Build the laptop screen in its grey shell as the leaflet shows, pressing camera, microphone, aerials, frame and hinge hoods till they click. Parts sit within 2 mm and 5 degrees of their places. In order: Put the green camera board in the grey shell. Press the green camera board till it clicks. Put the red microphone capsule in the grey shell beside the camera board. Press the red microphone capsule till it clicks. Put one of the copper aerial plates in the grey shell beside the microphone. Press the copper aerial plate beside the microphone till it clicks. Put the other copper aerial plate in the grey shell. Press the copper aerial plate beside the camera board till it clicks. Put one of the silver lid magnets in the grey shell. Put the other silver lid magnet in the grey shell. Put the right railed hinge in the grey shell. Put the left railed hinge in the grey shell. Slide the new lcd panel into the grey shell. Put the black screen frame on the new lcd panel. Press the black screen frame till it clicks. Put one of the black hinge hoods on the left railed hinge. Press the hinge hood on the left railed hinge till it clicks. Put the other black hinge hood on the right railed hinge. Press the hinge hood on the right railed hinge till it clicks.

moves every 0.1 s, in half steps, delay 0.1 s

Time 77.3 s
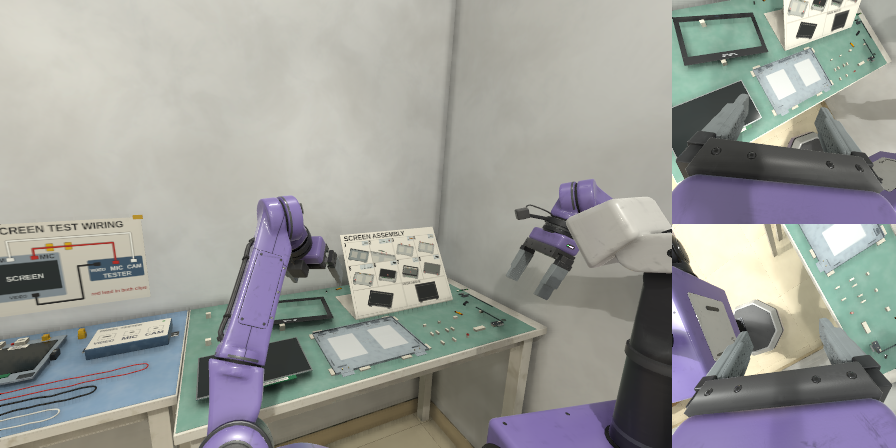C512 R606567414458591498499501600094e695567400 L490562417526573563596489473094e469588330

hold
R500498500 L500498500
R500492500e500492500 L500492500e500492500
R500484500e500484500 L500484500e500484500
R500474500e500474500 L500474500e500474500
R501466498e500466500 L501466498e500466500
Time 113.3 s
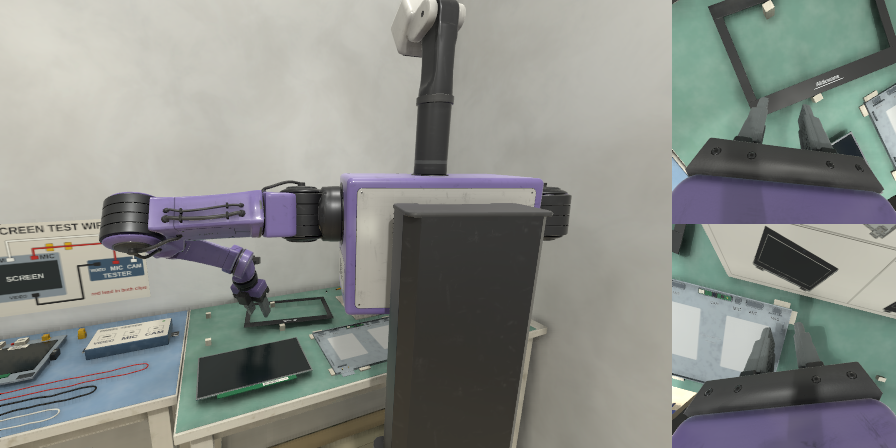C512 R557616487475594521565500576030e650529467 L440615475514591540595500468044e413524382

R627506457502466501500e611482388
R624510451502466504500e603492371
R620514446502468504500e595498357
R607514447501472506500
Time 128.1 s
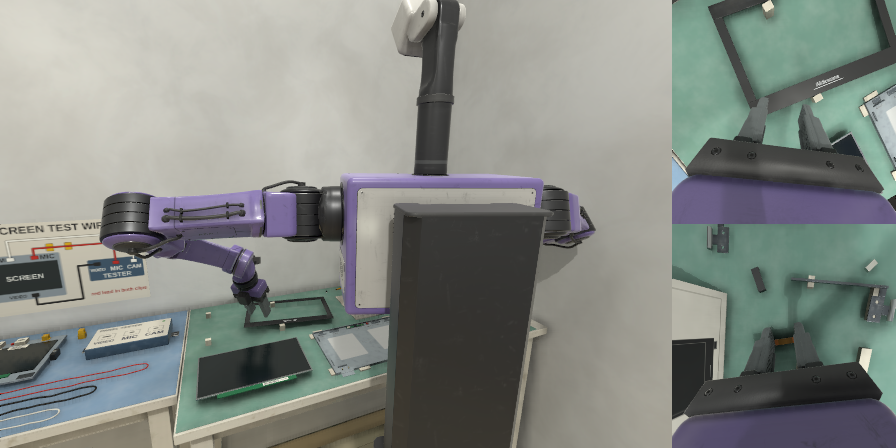C512 R612627506533591526562500421029e659538456 L440615475514591540595500468044e413524382

R500470500
R501482498
hold
hold
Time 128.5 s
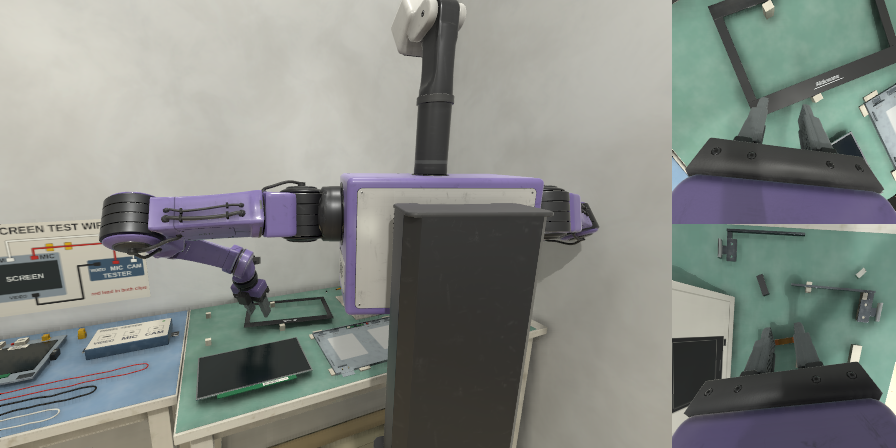C512 R612623506533591526562500421029e660537455 L440615475514591540595500468044e413524382

hold
R483494497500492500500
R462488493500484500500
R436480488500472500500
R418474484500464500500e482500522
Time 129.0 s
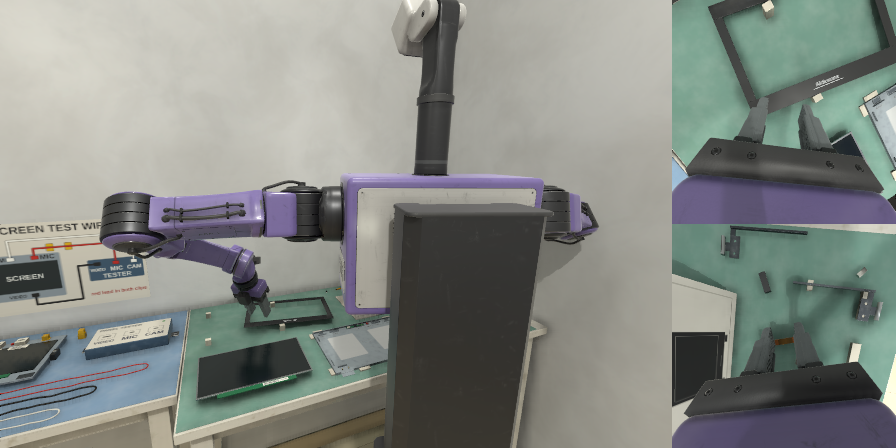C512 R609622505532591528566500425029e659536457 L441615475514591540595500468044e413524382

R407474482500456500500
R404476479500454500500
R404482479500454500500
R406488481500456500500
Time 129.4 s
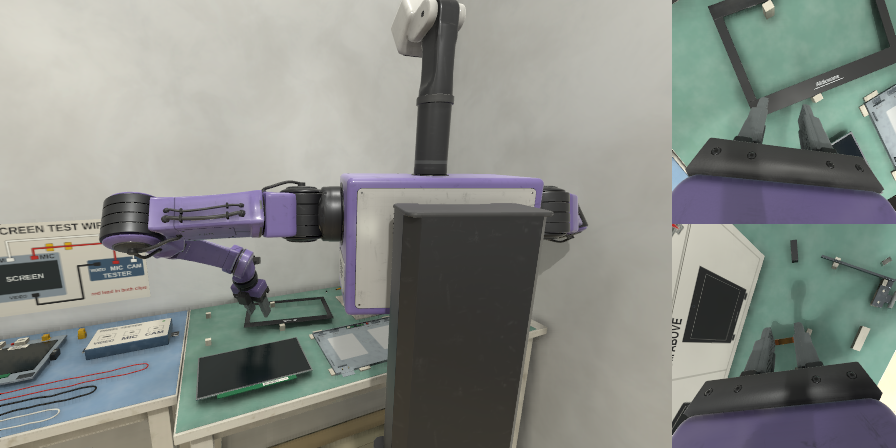C512 R594618502524590535582500443029e654536462 L440615475514591540595500468044e413524382

R403492481500456500500
R403496481500456500500
R403498481499456502500
R404500479499456502500
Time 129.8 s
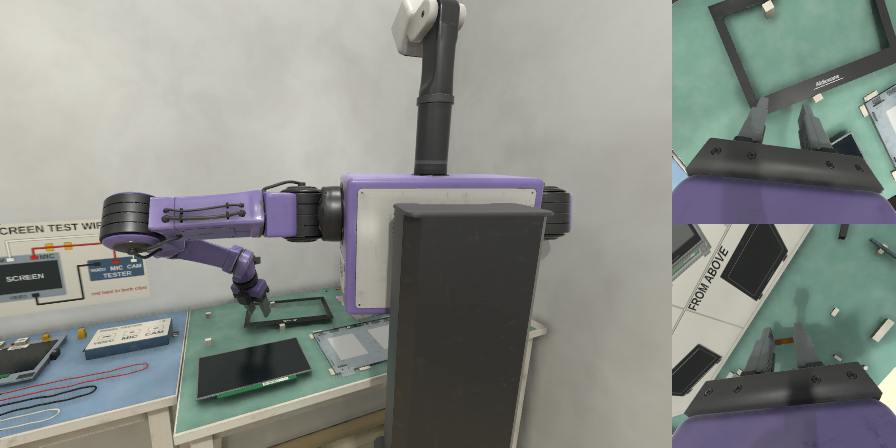C512 R577617499515590540594499466029e646537468 L440615475514591540595500468044e413524382

R404500479499454502500
R404502479500454500500
R406506481500454500500
R406508481500456500500
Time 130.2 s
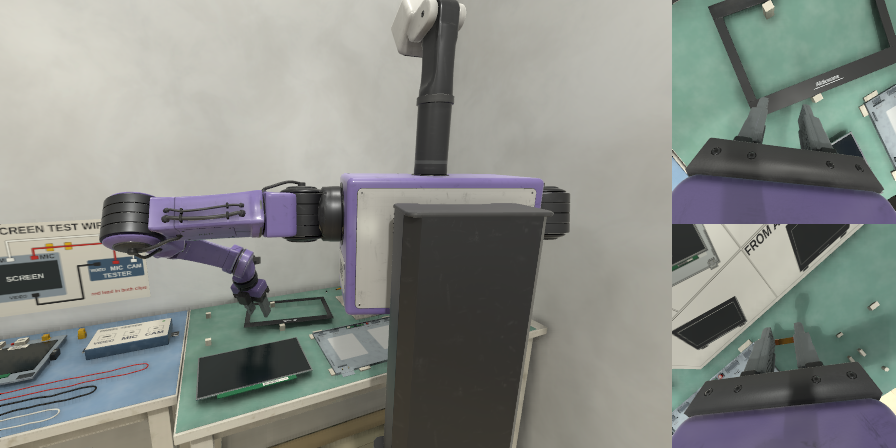C512 R561617496504591542600499492029e636538474 L440615475514591540595500468044e413524382

R404514479499456502500e443520519
R406518481501456503500e444524514
R412522482501460503500e449528510
R423522484501464503500
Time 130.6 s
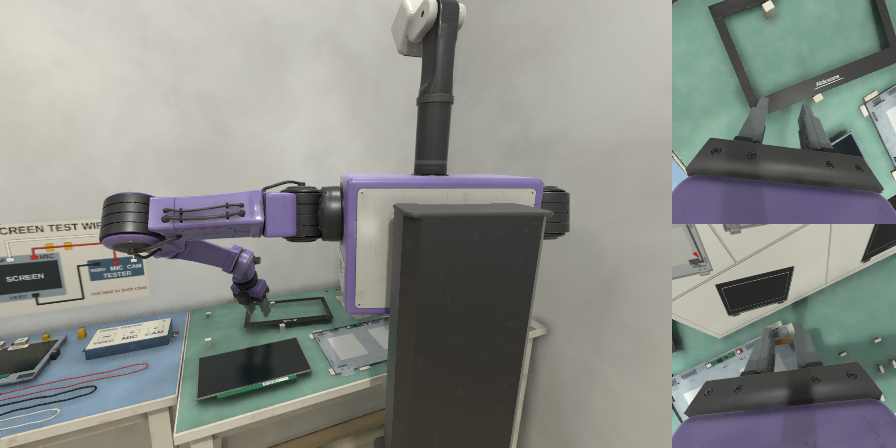C512 R545619493493591542598499518029e626541477 L440615475514591540595500468044e413524382

R436522488499470502500
R450522490500474500500
R468522494500482500500
R482522495
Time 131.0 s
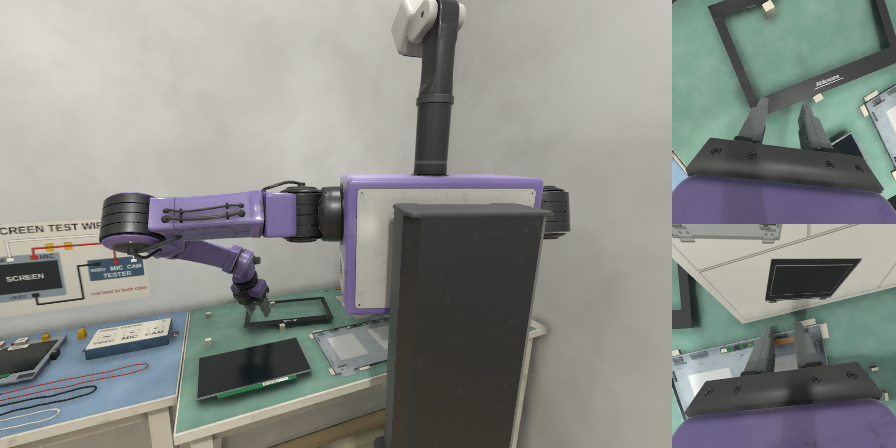C512 R534623490485591539594500535029e620544477 L440615475514591540595500468044e413524382

R494518498
R498512499
hold
hold
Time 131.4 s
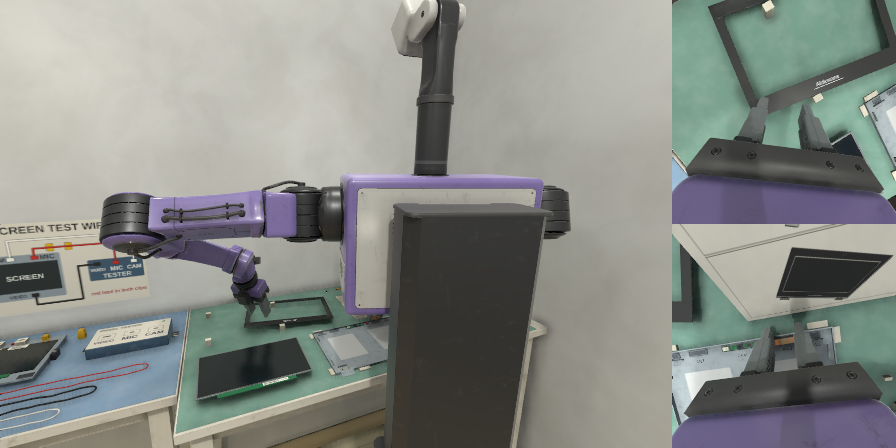C512 R533626490484591539593500538029e619546477 L440615475514591540595500468044e413524382

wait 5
R502506501
R502512501
R502516501
R500514500
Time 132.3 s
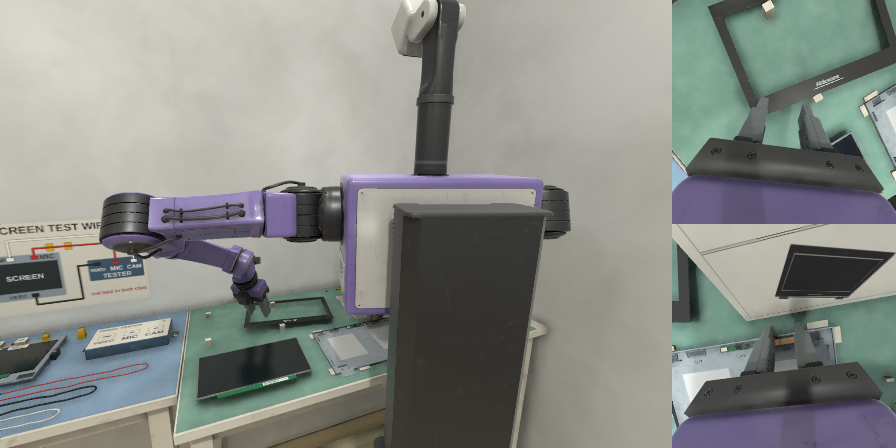C512 R533627490484591539593500537029e619546477 L440615475514591540595500468044e413524382

R500510500
R500506500
R500504500
R502504501500502500510
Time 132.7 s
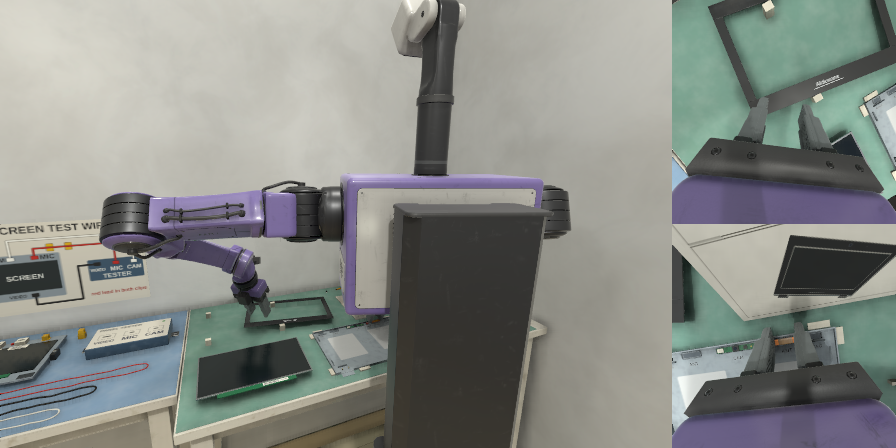C512 R533629490484591539593500537029e619547477 L440615475514591540595500468044e413524382

R502504501500502500504
R500502500
R501494503500500500500
R501488503
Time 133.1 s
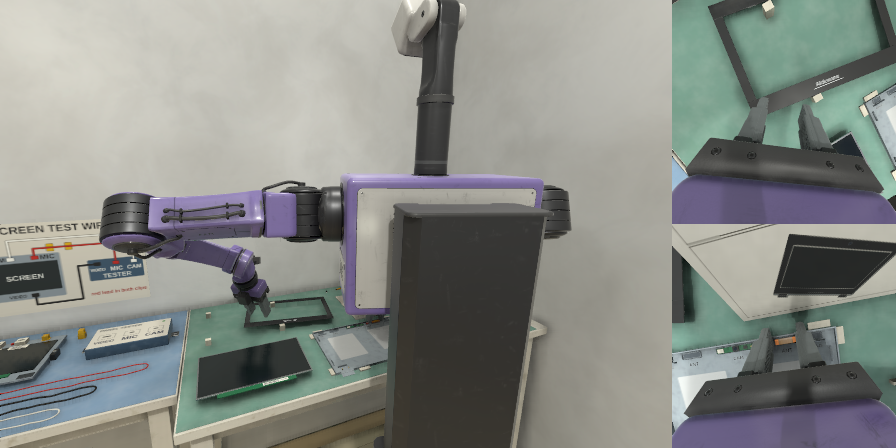C512 R533629490484591539593500537033e619547477 L440615475514591540595500468044e413524382

R501486503
hold
hold
hold
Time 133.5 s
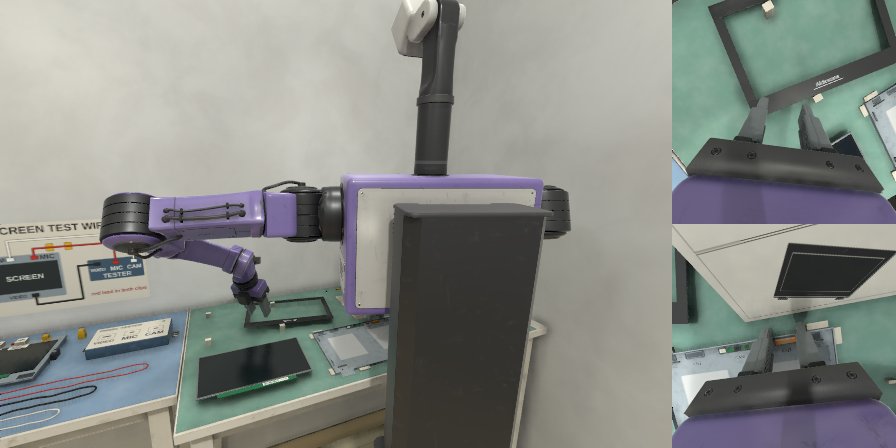C512 R533627491484591539593500537033e619546477 L440615475514591540595500468044e413524382

R500500500500500500467
hold
hold
hold
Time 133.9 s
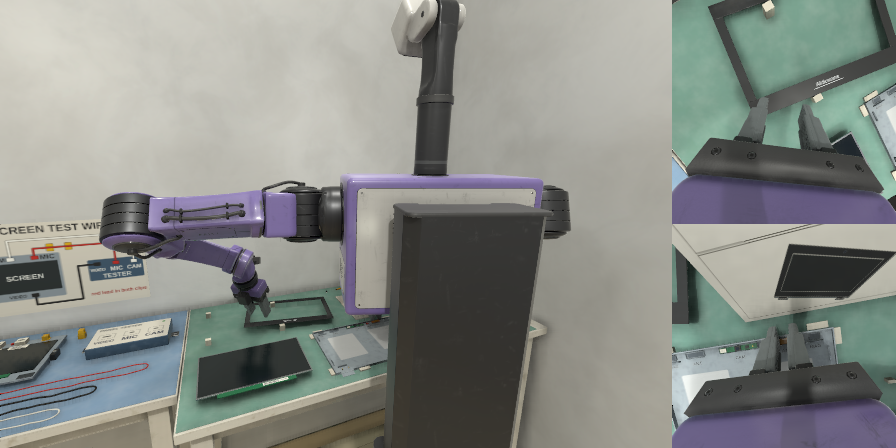C512 R533627491484591539593500537000e619546477 L440615475514591540595500468044e413524382

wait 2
R500504500
R500510500
R500514500
R500516500
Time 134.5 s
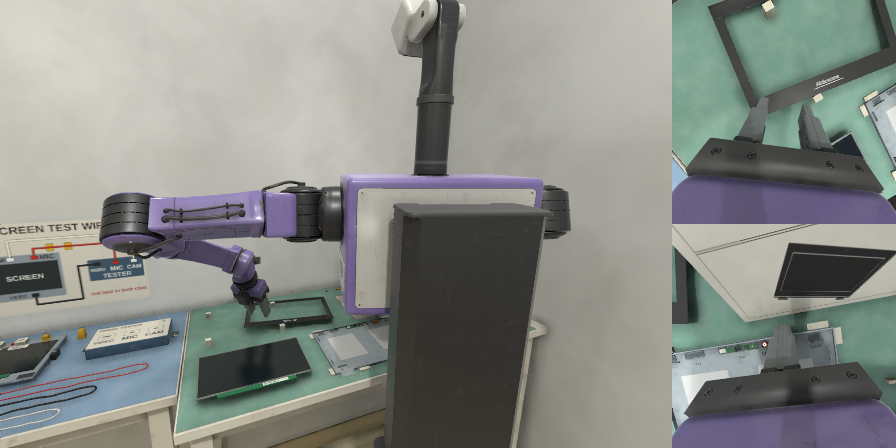C512 R533628491484591539593500537000e619547477 L440615475514591540595500468044e413524382

R500516500
R500520500
R502520501
hold
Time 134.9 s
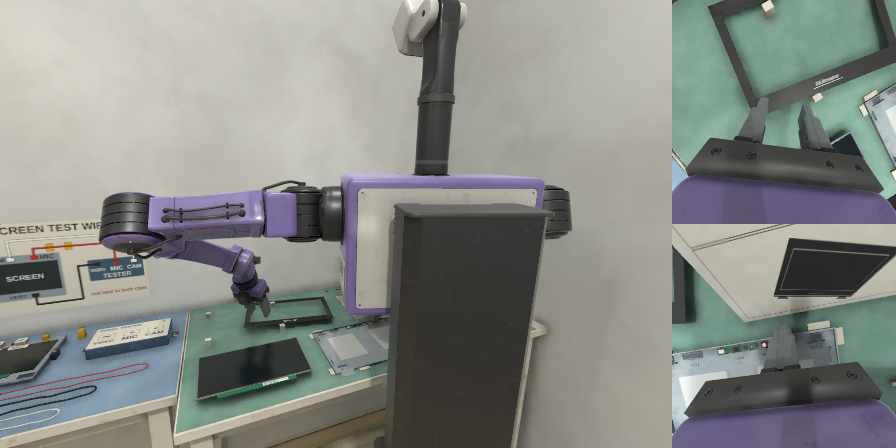C512 R533628491484590540593500537000e619547477 L441615474514591540595500468044e413524382

hold
R502494501 L507502526503504499480
R507470500 L517502551507508497500
R536452499 L531502586512512496500
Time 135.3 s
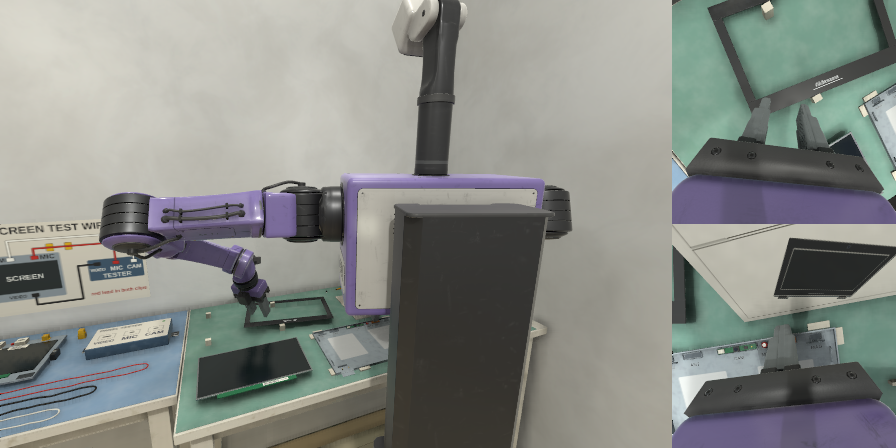C512 R533628490484591539593500537000e619546477 L441616477515590541594500466024e412525385

R569444499 L541500607516516494500
R606452494500498500500 L550498619519518493500
R626460492500498500540 L557498624520520491500
R636470494500498500540 L560498626520522491500
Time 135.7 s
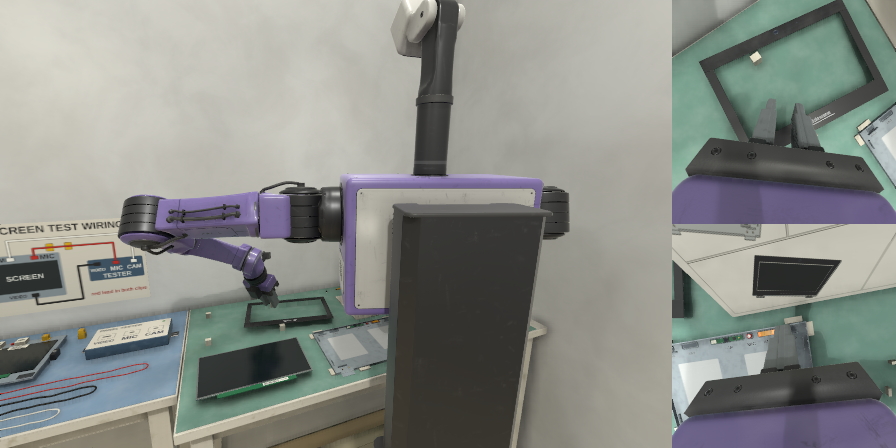C512 R547619490483590539593500538000e635539474 L449616496523585547590500457024e410527402

R639478493498498499540 L561498624521522490500
R639486493498498499540 L565498622521522490500e520516610
R640490492498498499540 L570498618522522488500
R640494492500498500540 L576498615520524487500
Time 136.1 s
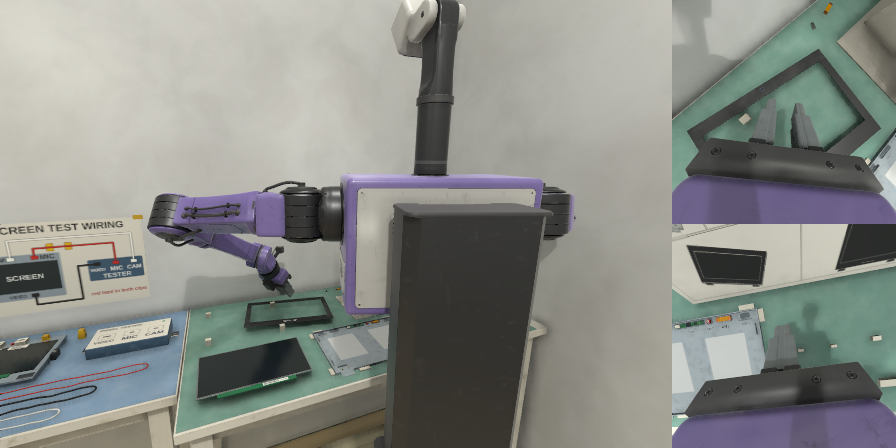C512 R571615489483591539592501539016e657532460 L460616517535578553584500445024e413529422

R643498491500498500528 L580498610521524485500
R642500493 L585498606521524485500
R642502493501498498500 L589500602519522486500
R639502493 L595504596515516488500
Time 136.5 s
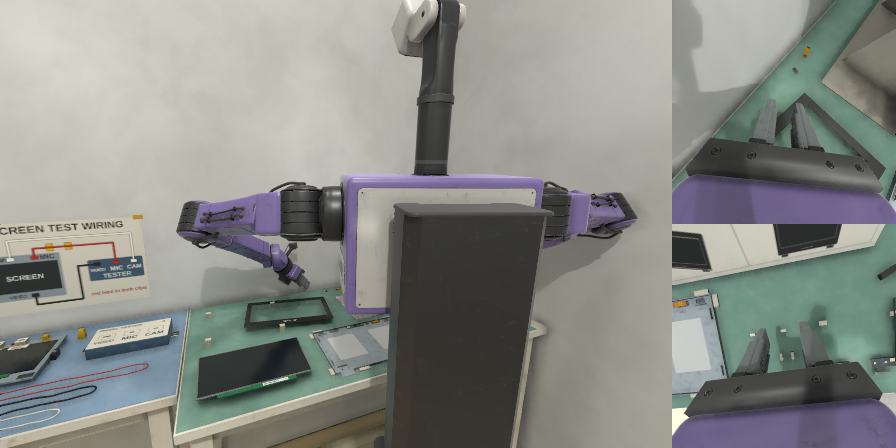C512 R595615488482590539592501540044e673528436 L474616535549568555575500434024e420537437

R639502493501498498500 L598508588
R641502494500498500500 L603514580
R639502493e510494364 L603516572
R630502493500498500500e499490393 L596520558
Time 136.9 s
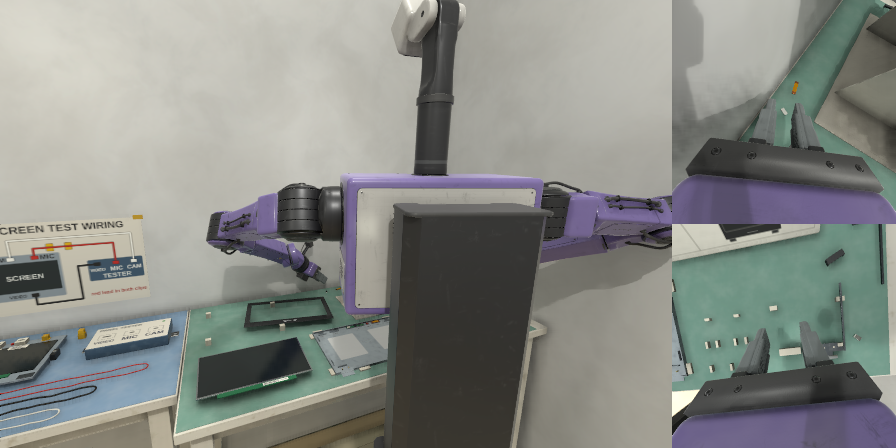C512 R618615487482590539591501541044e678528409 L491617549553565555572499431024e432544451

R617500494 L581522544
R599498497 L559522530
R579496498 L542522520
R550498499 L522516509
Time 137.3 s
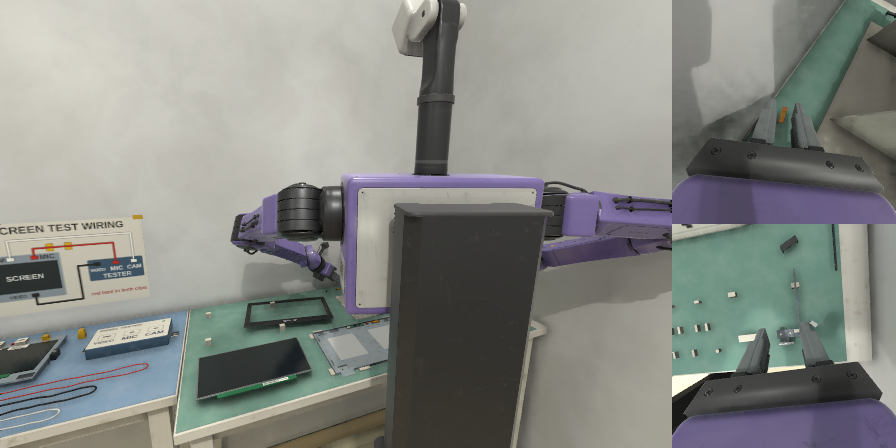C512 R637615486482590539591500542044e677526397 L503621556553565555572500431024e442546458

R524498499 L511512505
hold
hold
R498500499
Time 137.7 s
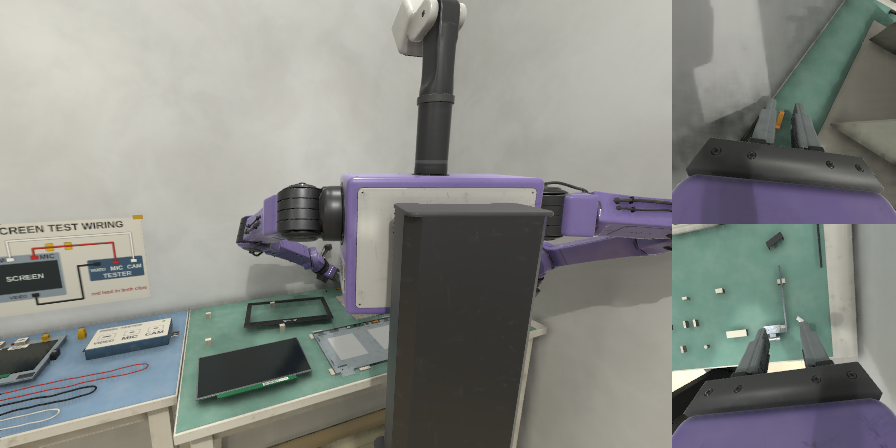C512 R640615486482590539591500542044e677526396 L505623556553565555573500431024e444548459

hold
hold
L497510501502498501493
L496520502502494501500
L497530501
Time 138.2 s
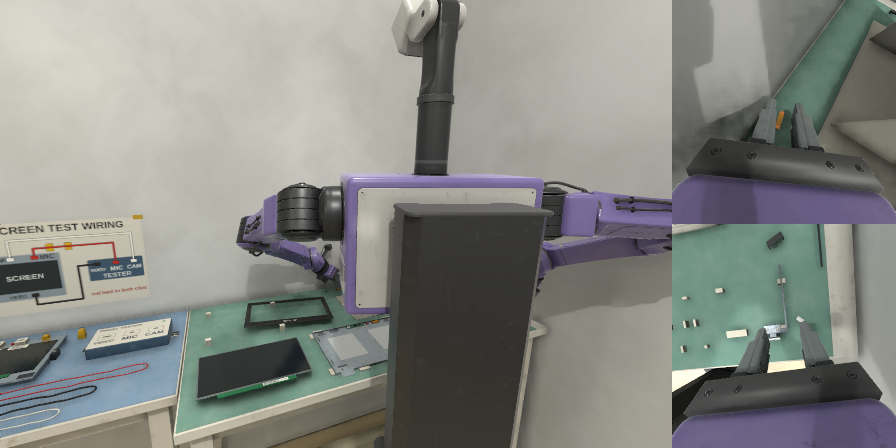C512 R640615485482590539591500542044e677526395 L504623556552564556573500432017e444548459

L499530502
L500524500
L498518499
hold
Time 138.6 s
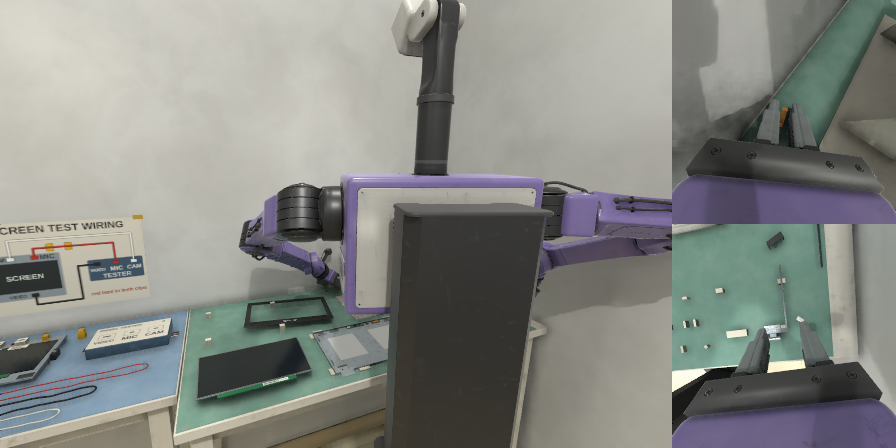C512 R640615485482590539591500542044e677526396 L504628557551564557574500433017e446551459

hold
L500502500
hold
L500502500500500500490
hold
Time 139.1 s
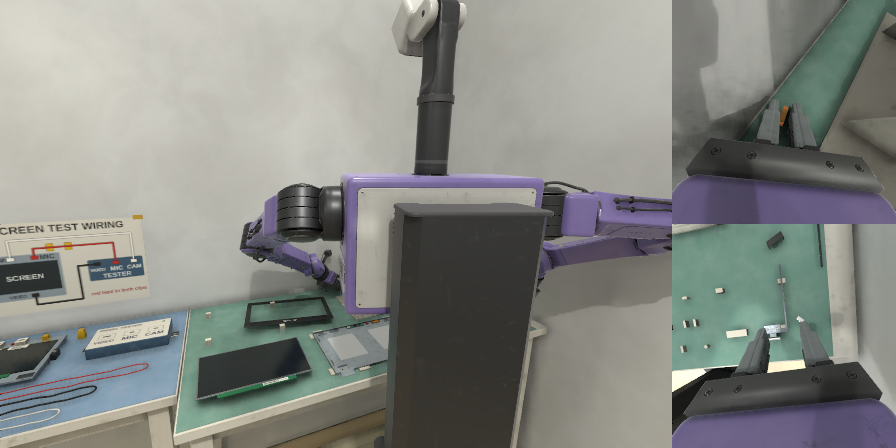C512 R640615485482590539591500542044e677526396 L504628557551564557574501433017e446552459

hold
hold
L500500500
L500494500500500500497
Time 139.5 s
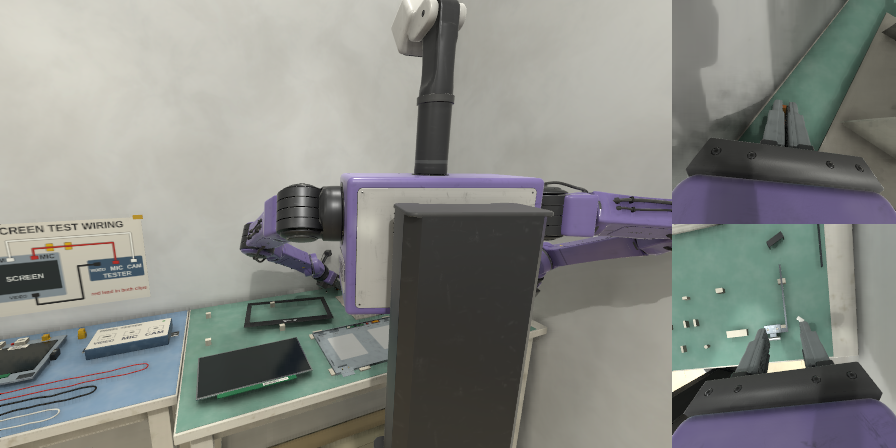C512 R640615485482590539591500542044e677526396 L504628557551564557575501433008e446552458

L500482500
L499466502
L498462499
L500468500
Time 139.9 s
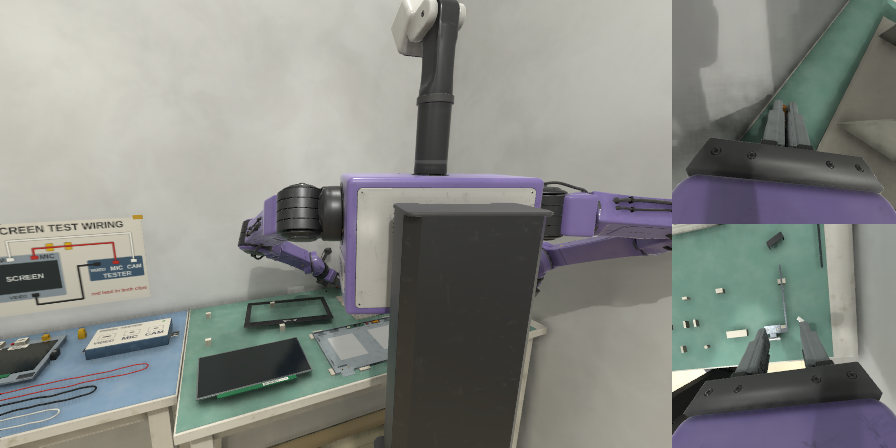C512 R640615486482590539591500542044e677526396 L504624557551564558575501433007e444548459

L501482498
hold
hold
hold
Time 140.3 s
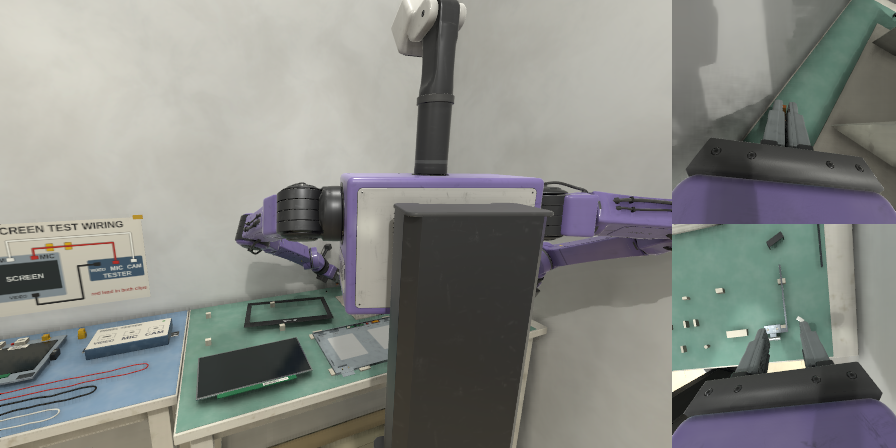C512 R640615486482590539591500542044e677526396 L504622557551564557574501433007e444546459

L482500484495500504500
L463500465490500508500
L435498438485500512500
L420498421480502516500
L411500406482506517500
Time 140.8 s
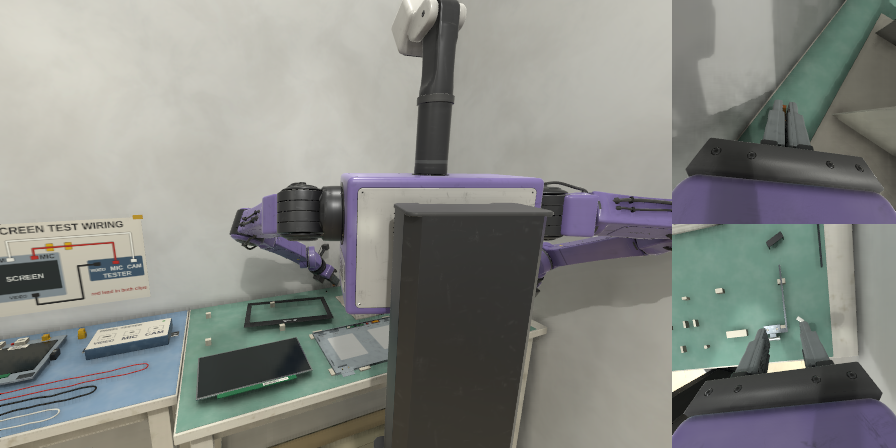C512 R640615486482590539591500542044e677526396 L498622550548569554575501433007e436538456

L412500399484512514500
L422502399490520508500
L436502400494526501500
L451506402500534496500
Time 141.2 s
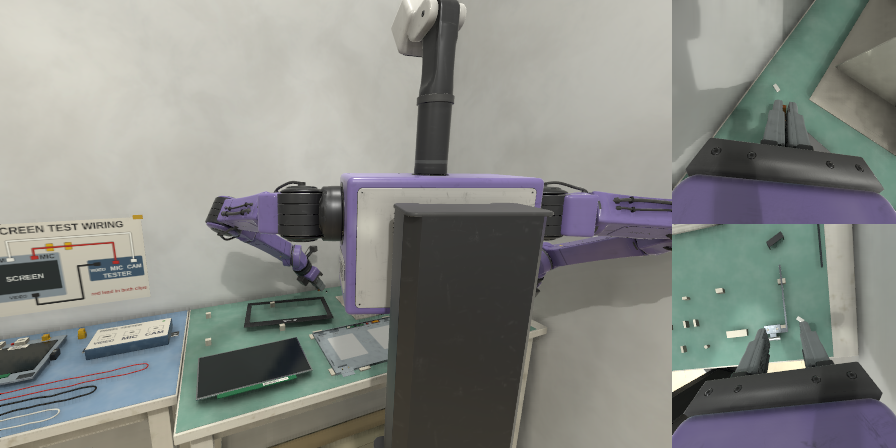C512 R640615485482590539591500542044e677526396 L483622534546577545570501428007e425534445

L463508408506538490500
L479510418512538481500
L492512434515534476500
L499516452511524479500
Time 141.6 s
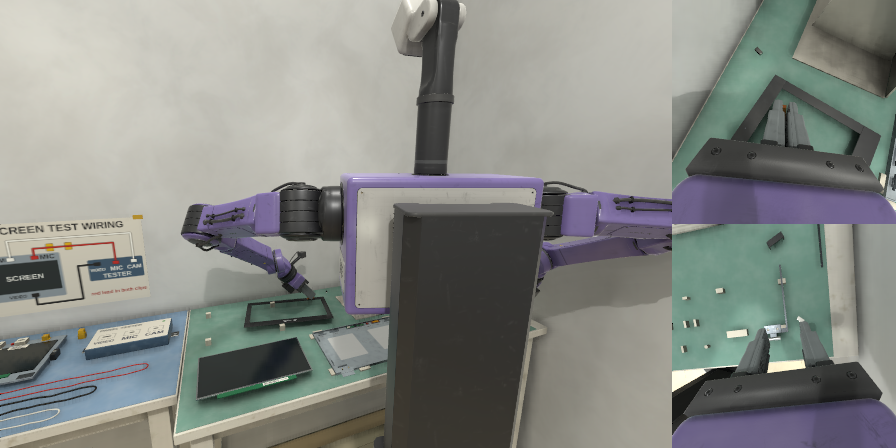C512 R640615485482590539591500542044e677526396 L477623519559572537554500416007e418539432

L504518472510516485500
L502520485505508492500
L502522494
L501520498
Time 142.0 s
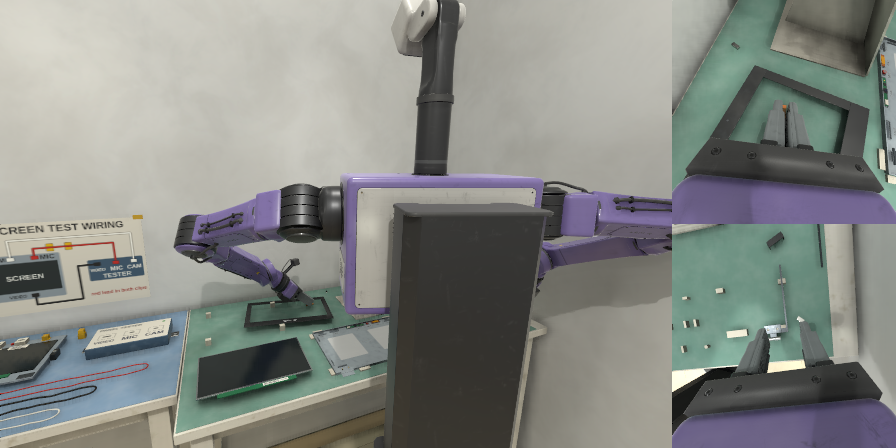C512 R640615485482590539591500542044e677526396 L478626514568565535545500411007e418543429

L500514500
L500508500
L500504500500500500508
hold
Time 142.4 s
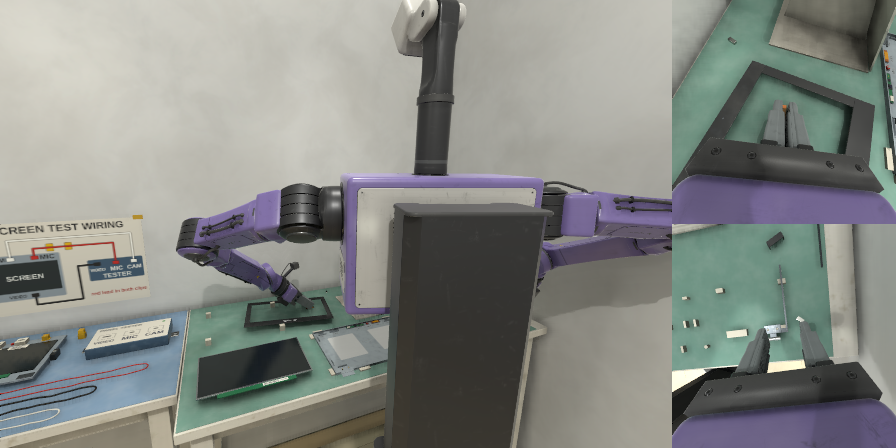C512 R640615485482590539591500542044e677526396 L478628514568564535545500411007e419544430

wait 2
L500500500
L500490500
L500480500
L500478500
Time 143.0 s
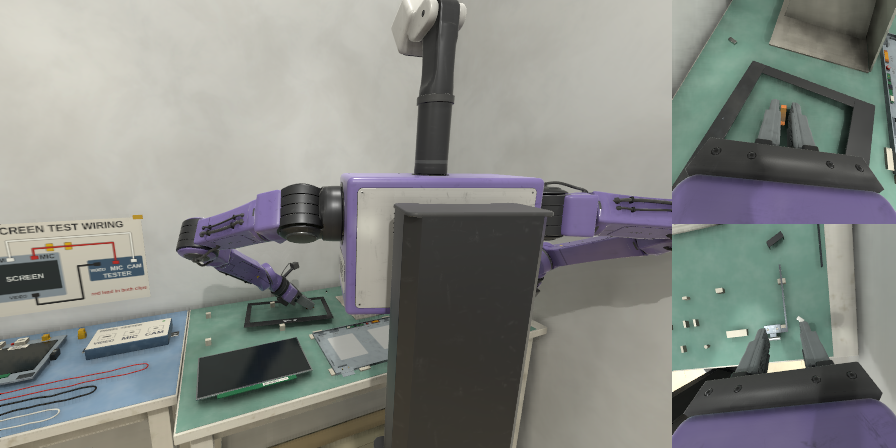C512 R640615486482590539591500542044e677526396 L478628514568564535545500411015e418543430

hold
hold
hold
hold
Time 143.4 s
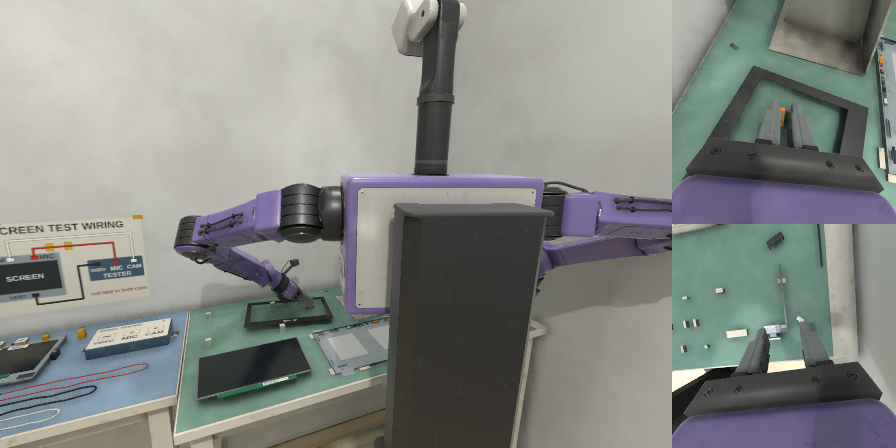C512 R640615485482590539591500542044e677526396 L478626514568564535545500411015e418542429

L488486497497492501529
L473476490496482502500
L454472483496470507500
L443478478495462508500
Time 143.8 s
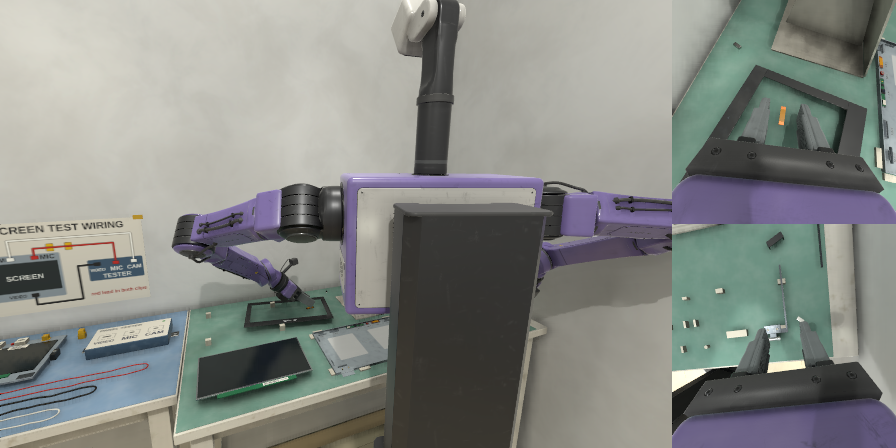C512 R640615486482590539591500542044e677526396 L475623513566565538550499414044e416539425

L438484478494458510500
L438488478492456509500
L445490482492456509500
L451492483490454508500
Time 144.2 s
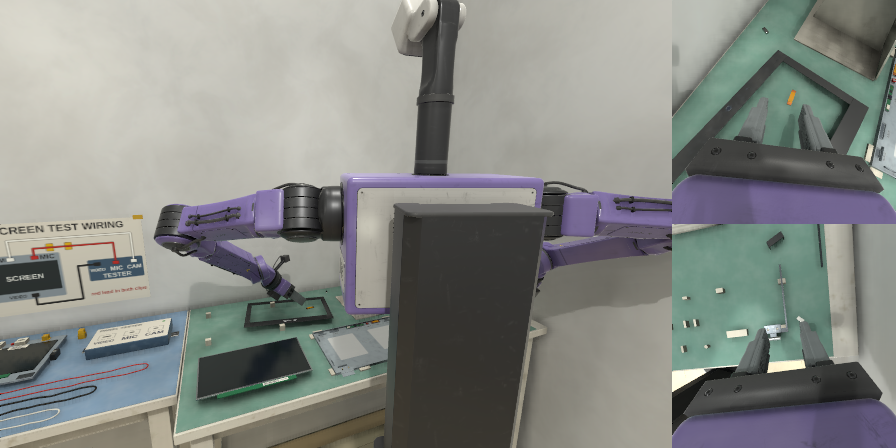C512 R640615485482590539591500542044e677526396 L465621509551571549570500428044e412532417

L461494487490454505500
L467496489490454505500
L475498491490456505500
L480498494490454505500
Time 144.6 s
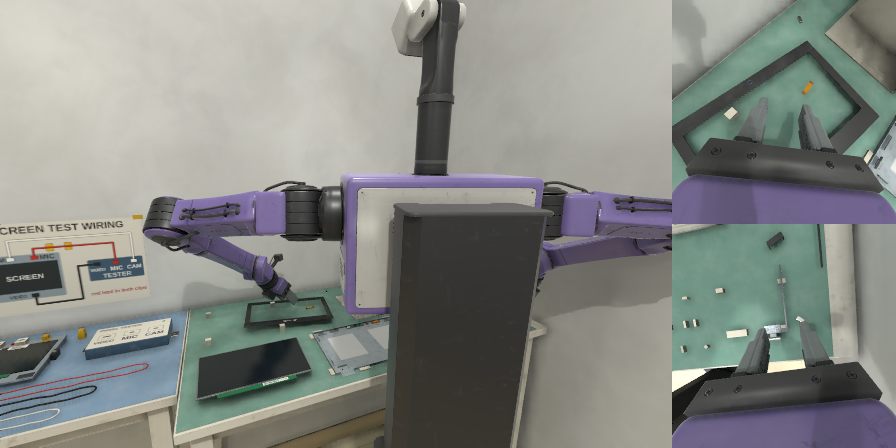C512 R640615485482590539591500542044e677526396 L458620507534575556586499449044e411529413

L488500500490454505500
L497500505490454505500
L506500509489454502500
L513500513489454502500
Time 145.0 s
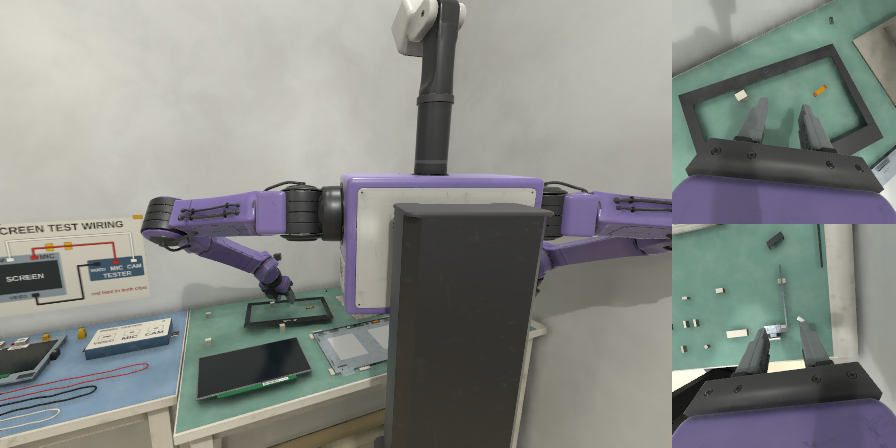C512 R640615485482590539591500542044e677526396 L456620506517580558596499473044e411530415

L519500512490454501500
L523502512489454502500
L527504513487454501500
L533504516487456501500
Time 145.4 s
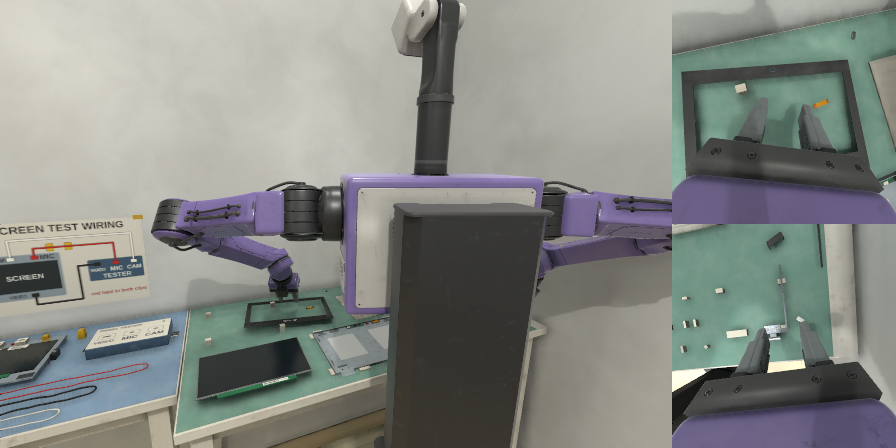C512 R640615485482590539591500542044e677526396 L459620508501583555600499500044e413532423

L536504518488458500500
L542506520489460498500
L548508521489462498500
L552508523491464499500
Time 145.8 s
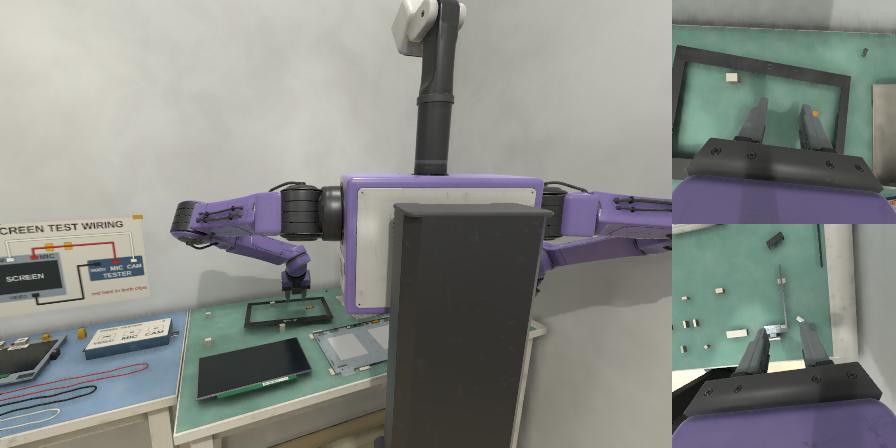C512 R640615485482590539591500542044e677526396 L466621511489587548597499525044e419535435

L550510522491466499500
L545510519494470498500
L530510512495480497500
L516508505
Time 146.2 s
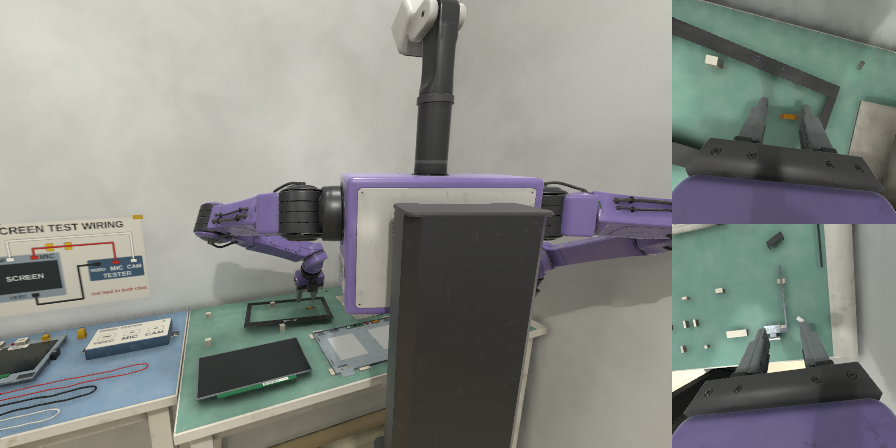C512 R640615486482590539591500542044e677526396 L474623515481589541590500543044e426538446

hold
hold
hold
hold
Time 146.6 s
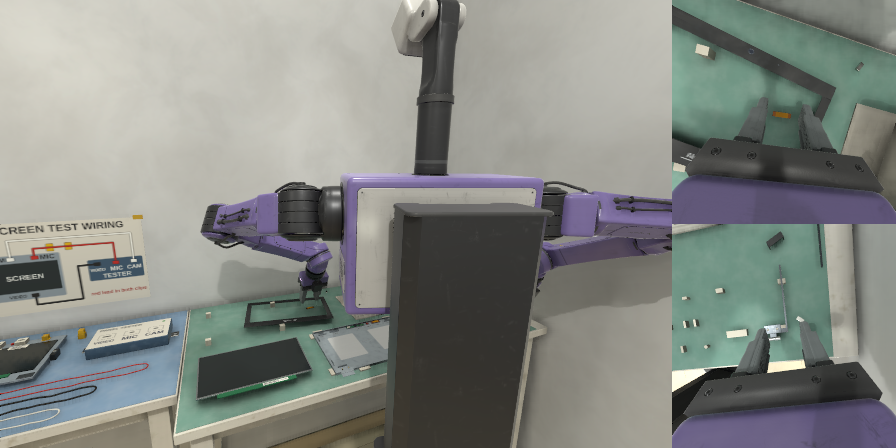C512 R640615485482590539591500542044e677526396 L475623515481590539589499545044e427538446

L500514500501498503495
L500528500
L501536498
L503530499
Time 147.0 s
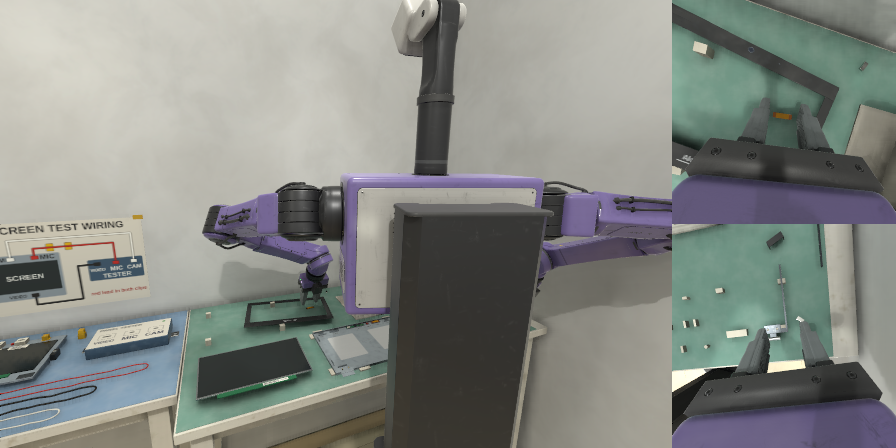C512 R640615485482590539591500542044e677526396 L475627515479590539589500546039e428539447

L500522500
L500514500500500500500
hold
hold
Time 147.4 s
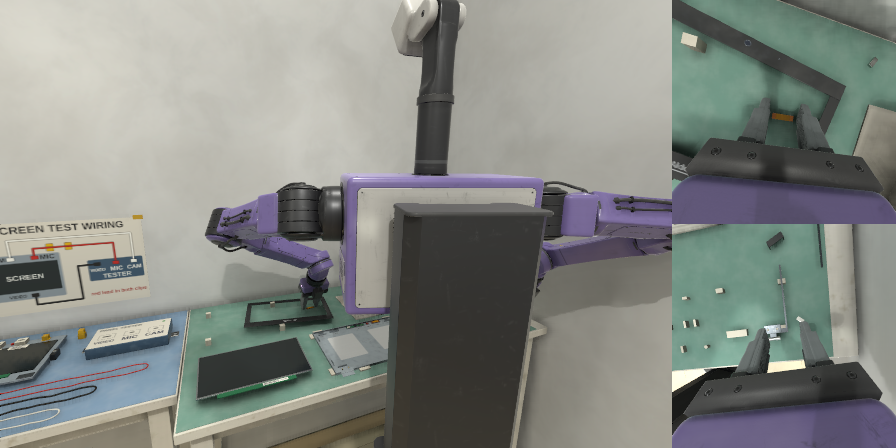C512 R640615485482590539591500542044e677526396 L475630515479589540589500546039e429541448

hold
L500504500500500500488
hold
hold
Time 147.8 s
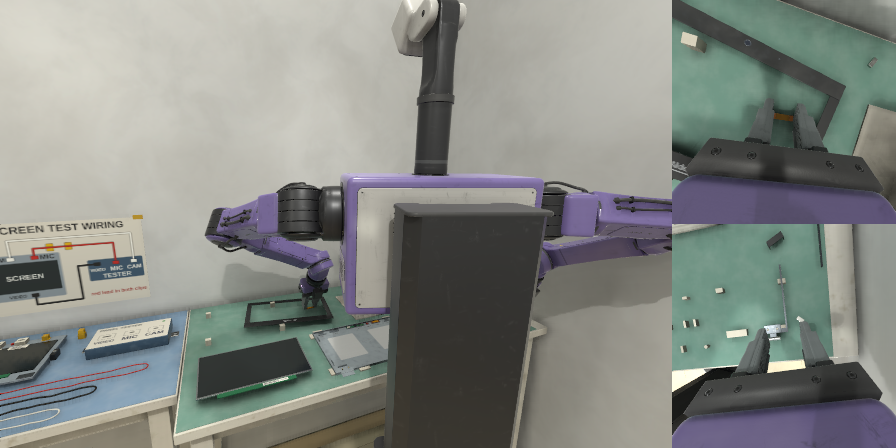C512 R640615485482590539591500542044e677526396 L475630515479589540589500546030e429541448

L500504500497500501496
hold
hold
L498502499500500500500
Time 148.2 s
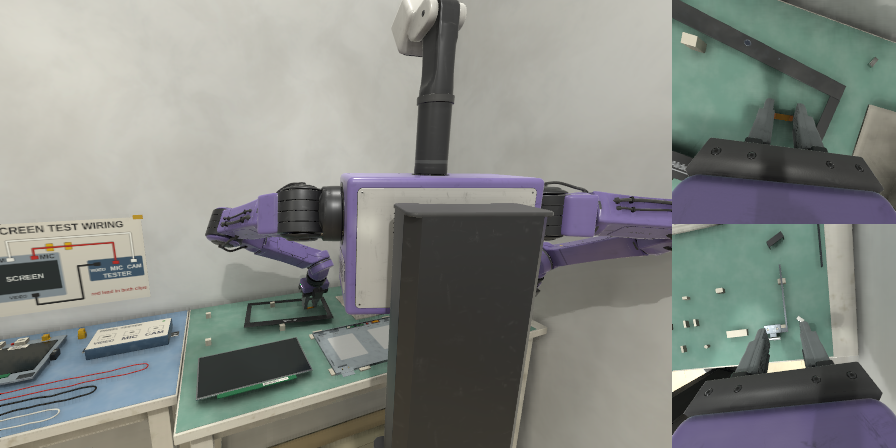C512 R640615485482590539591500542044e677526396 L475630515479590539589501546029e429541448

L498498499
L498490499
L500474500
L500462500
L502464501
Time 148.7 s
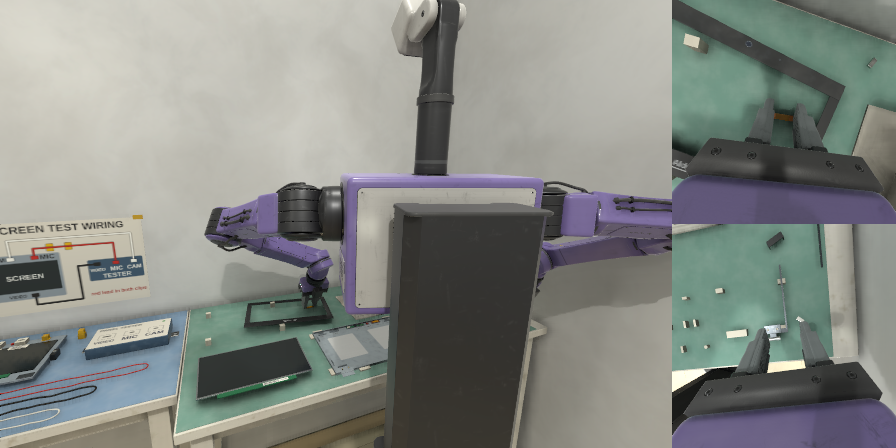C512 R640615486482590539591500542044e677526396 L475627515479590539589500546029e428539447

L500476500
hold
L500496500
hold
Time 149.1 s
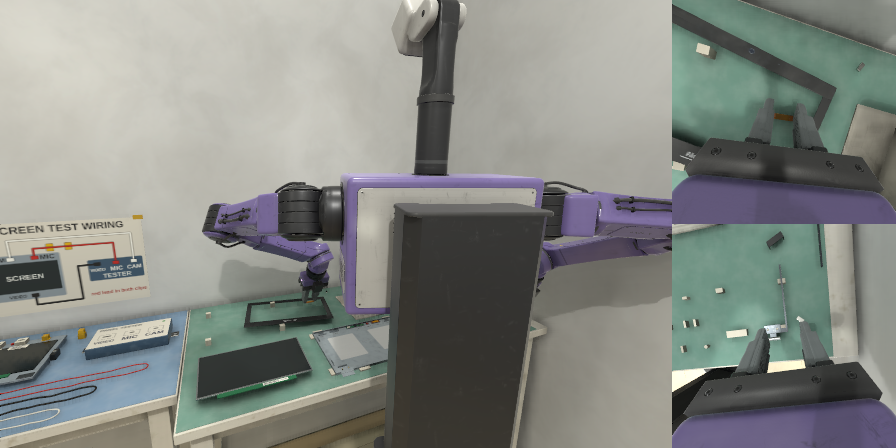C512 R640615485482590539591500542044e677526396 L475623515479590539589500546029e427538447

hold
L520484465500502500500
L540470429500506500500
L559464395500508500500
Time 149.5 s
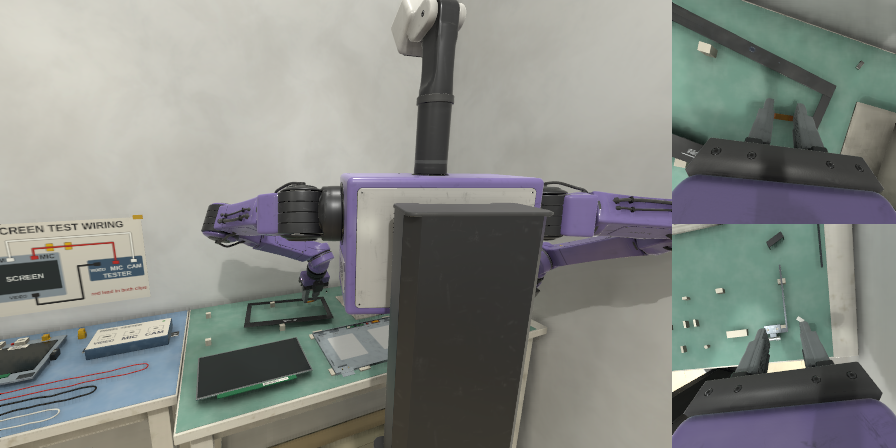C512 R640615486482590539591500542044e677526396 L478621511480590540589500545029e426537446

L564472384500508500500
L568486382500508500500
L567502384
L561514396498506499500e516524512
